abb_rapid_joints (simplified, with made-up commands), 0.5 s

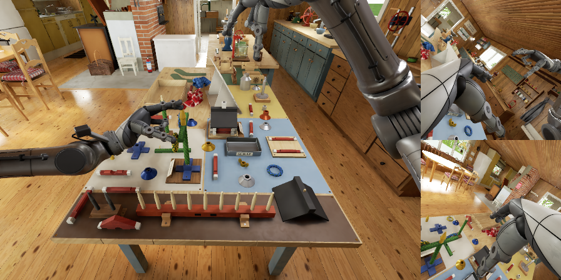R joints 78 42 -24 103 67 -85 32, 700 -80 542, 22 27 -94, 78 53 33, 104, tips 9 -10 133, 26 112 135, 7 113 135, -11 43 72. L joints 64 79 -73 134 118 25 46, 567 96 382, -4 -100 2, -98 3 -21, 104, tips 9 10 133, 26 -112 135, 6 -113 135, -10 -44 71. Torso joints 716. Base. Head 0 38. Camera 143 1 647, 79 0 -62, 0 -100 0
T_ROB_R: MoveAbsJ [77.8,42.1,-24.5,102.8,66.8,-84.6,32.3], v10, fine, tool0;
T_ROB_R: g_MoveTo 103.7;
T_ROB_R: Set_thumb [8.8,-10.1,133.0];
T_ROB_R: Set_index [25.9,112.2,134.9];
T_ROB_R: Set_middle [6.5,112.8,135.3];
T_ROB_R: Set_ring [-11.1,43.2,71.7];
T_ROB_L: MoveAbsJ [64.4,78.8,-73.4,134.4,118.3,25.1,46.0], v10, fine, tool0;
T_ROB_L: g_MoveTo 103.7;
T_ROB_L: Set_thumb [8.7,10.1,133.0];
T_ROB_L: Set_index [25.8,-112.4,134.9];
T_ROB_L: Set_middle [6.5,-112.6,135.3];
T_ROB_L: Set_ring [-10.4,-43.6,71.2];
Set_torso [715.5];
Set_base [0.0,0.0,0.0];
Set_head [0.0,37.7];

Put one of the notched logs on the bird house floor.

T_ROB_R: MoveAbsJ [87.5,53.1,-44.4,89.3,96.7,-82.5,18.2], v200, fine, tool0;
T_ROB_R: Set_thumb [8.8,-9.9,133.1];
T_ROB_R: Set_middle [6.5,112.7,135.4];
T_ROB_R: Set_ring [-11.0,43.1,72.3];
T_ROB_L: MoveAbsJ [64.5,79.0,-73.2,134.5,118.5,24.9,46.0], v10, fine, tool0;
T_ROB_L: Set_thumb [8.8,9.9,133.1];
T_ROB_L: Set_index [25.9,-112.5,134.8];
T_ROB_L: Set_middle [6.5,-112.5,135.3];
T_ROB_L: Set_ring [-10.3,-43.6,71.1];
Set_torso [713.8];
Set_base [0.2,-0.2,0.0];
Set_head [-0.1,37.8];
